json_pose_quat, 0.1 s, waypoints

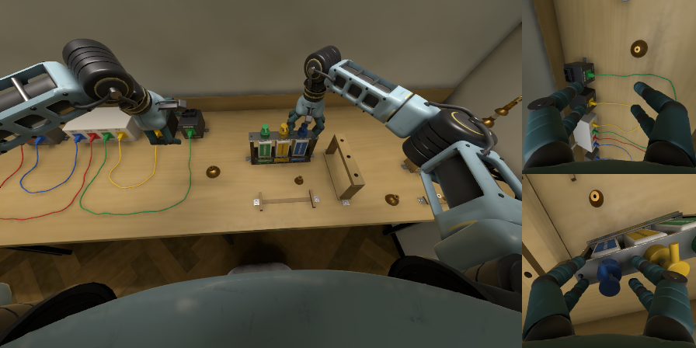R 570 -189 154, 0 1 -100, 32 95 1, 60, tips 19 -39 131, 19 37 131, -19 37 131, -19 -38 131. L 513 222 250, 43 -1 -90, -90 1 -43, 66, tips 19 41 131, 19 -42 131, -19 -42 131, -19 41 131. Base. Camera 123 -5 599, 53 -4 -85, -7 -100 0
{"right": {"position": [0.570, -0.189, 0.154], "rotation": [0.003, -0.160, -0.987, -0.003], "gripper": 0.060, "thumb": [0.019, -0.039, 0.131], "index": [0.019, 0.037, 0.131], "middle": [-0.019, 0.037, 0.131], "ring": [-0.019, -0.038, 0.131]}, "left": {"position": [0.513, 0.222, 0.250], "rotation": [0.151, -0.685, 0.695, -0.158], "gripper": 0.066, "thumb": [0.019, 0.041, 0.131], "index": [0.019, -0.042, 0.131], "middle": [-0.019, -0.042, 0.131], "ring": [-0.019, 0.041, 0.131]}, "base": [0.000, 0.000, 0.000]}

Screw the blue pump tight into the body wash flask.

{"right": {"position": [0.569, -0.195, 0.208], "rotation": [-0.001, -0.069, -0.998, -0.003], "gripper": 0.064, "thumb": [0.019, -0.041, 0.131], "index": [0.019, 0.041, 0.131], "middle": [-0.019, 0.040, 0.131], "ring": [-0.019, -0.040, 0.131]}, "left": {"rotation": [0.147, -0.684, 0.697, -0.158], "thumb": [0.019, 0.042, 0.132], "middle": [-0.019, -0.041, 0.131], "ring": [-0.019, 0.042, 0.131]}, "base": [-0.001, 0.001, 0.000]}
